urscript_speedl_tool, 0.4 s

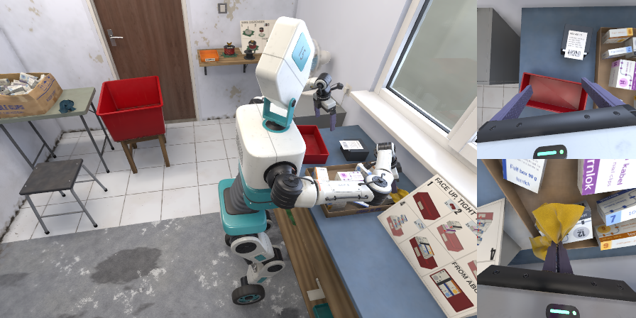R 755 887 750, 47 87 -12, 24 0 97, 3. L 484 747 1114, 30 95 11, 34 0 -94, 128. Base. Camera 955, 1 68 73, 100 -1 0

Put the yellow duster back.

speedl(in_tool([-0.031, 0.046, -0.111, 0.01, 0.00, 0.02]), a=5) # right
rq_move(253) # right
speedl(in_tool([0.000, 0.000, 0.000, 0.00, 0.00, 0.00]), a=5) # left
rq_move(0) # left
set_base([0.000, 0.000, 0.000])
